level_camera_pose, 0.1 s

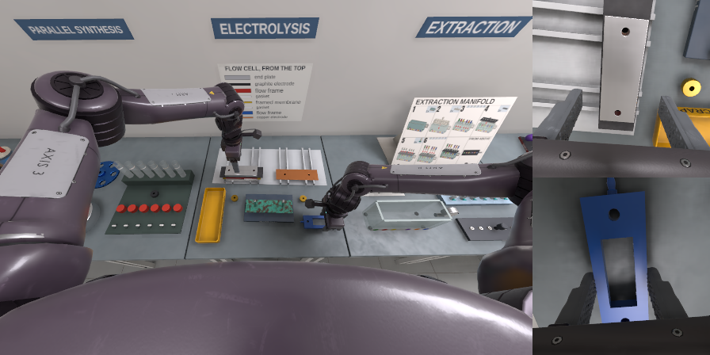R 222 666 225, 0 100 0, 3 0 100, 49. L -117 577 445, 0 100 0, -1 0 -100, 76. Base. Head 0 57. Camera 1547, 0 84 54, 100 0 0
R555667306500600500503500600049 L471644361500600500499500400076 B500500500 E500500

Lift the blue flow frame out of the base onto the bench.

R556668306500600500503500600043 E500499
